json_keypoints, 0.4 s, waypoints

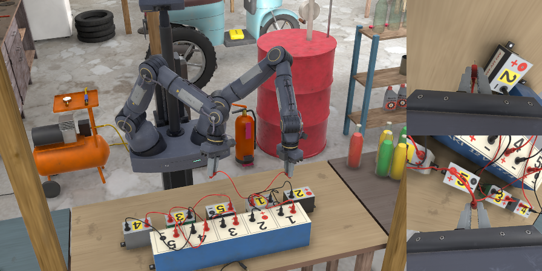R 471 67 237, 23 -20 -95, 50 -82 29, 11. L 415 407 120, 10 -3 -99, 93 37 8, 11. Base. Camera 1856 -227 1282, -83 16 -53, 22 97 -5
{"right": {"points": [442.9, 90.8, 351.3, 462.9, 79.4, 232.5, 478.5, 54.0, 241.6]}, "left": {"points": [402.5, 410.3, 239.5, 429.1, 412.6, 121.5, 400.3, 401.2, 118.9]}, "base": [0.0, 0.0, 0.000]}

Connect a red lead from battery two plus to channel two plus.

{"right": {"points": [519.8, 170.7, 337.6, 573.4, 173.8, 229.8, 577.8, 154.5, 233.3]}, "left": {"points": [450.0, 479.0, 260.7, 486.2, 443.4, 151.5, 468.4, 434.3, 150.4]}, "base": [-0.1, -0.1, 0.000]}
